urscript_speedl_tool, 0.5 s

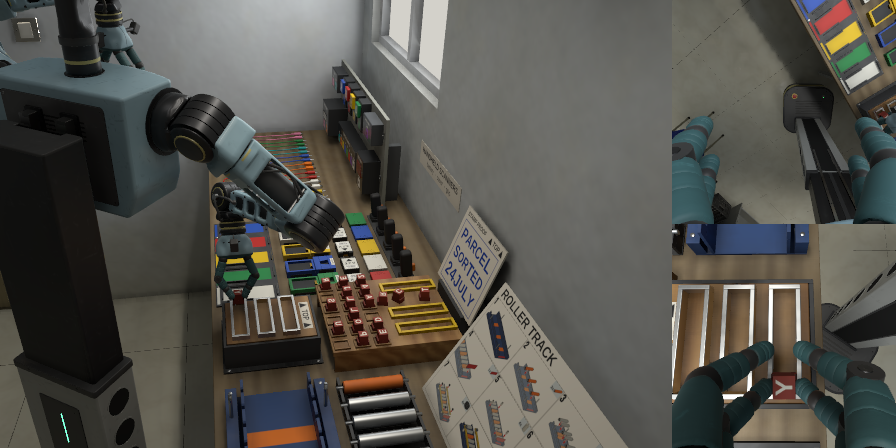R -209 843 1176, 9 89 -45, -98 0 -19, 14, tips 19 -15 131, 19 15 131, -19 16 131, -19 -16 131. L -512 447 1474, 0 100 0, 91 0 -42, 112, tips 19 66 131, 19 -66 131, -19 -66 131, -19 66 131. Base. Camera 911, 1 49 87, 100 -2 0

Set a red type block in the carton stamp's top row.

speedl(in_tool([-0.003, -0.003, 0.002, -0.05, -0.01, -0.02]), a=5) # right
rq_move(222) # right
set_thumb([0.000, 0.000, 0.000]) # right
set_index([0.000, 0.000, 0.000]) # right
set_middle([0.000, -0.005, -0.002]) # right
set_ring([0.000, 0.005, -0.002]) # right
speedl(in_tool([-0.001, 0.001, 0.000, 0.00, 0.00, 0.00]), a=5) # left
rq_move(0) # left
set_thumb([0.000, 0.000, 0.000]) # left
set_index([0.000, 0.000, 0.000]) # left
set_middle([0.000, 0.000, 0.000]) # left
set_ring([0.000, 0.000, 0.000]) # left
set_base([0.000, 0.000, 0.000])
